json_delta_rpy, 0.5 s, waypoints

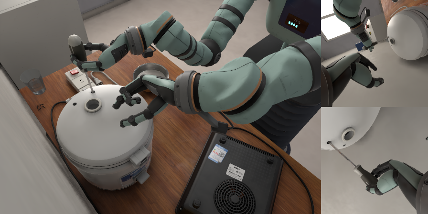R 689 -268 392, 52 -85 -9, 85 53 -7, 24, tips 11 21 104, 20 57 106, 5 57 105. L 723 -45 427, 85 -25 -47, 28 96 0, 15, tips 13 -20 104, 13 -59 105, 5 -37 62. Camera 834 185 778, -39 -45 -80, -76 65 1

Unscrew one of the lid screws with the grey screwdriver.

{"right": {"position": {"x": -4.1, "y": -3.2, "z": -2.7}, "rotation": {"roll": 0.5, "pitch": -0.6, "yaw": 21.4}, "grip": 0.11, "thumb": {"thumb_x": 4.2, "thumb_y": 15.6, "thumb_z": -3.9}, "index": {"index_x": -1.0, "index_y": -8.0, "index_z": -3.0}, "middle": {"middle_x": 0.2, "middle_y": -7.6, "middle_z": -3.4}}, "left": {"position": {"x": 0.6, "y": -0.5, "z": -0.3}, "rotation": {"roll": 0.1, "pitch": 0.0, "yaw": 0.0}, "thumb": {"thumb_x": 0.1, "thumb_y": 0.0, "thumb_z": 0.0}, "index": {"index_x": -0.2, "index_y": -0.2, "index_z": 0.0}, "middle": {"middle_x": -0.1, "middle_y": 0.0, "middle_z": 0.3}}}
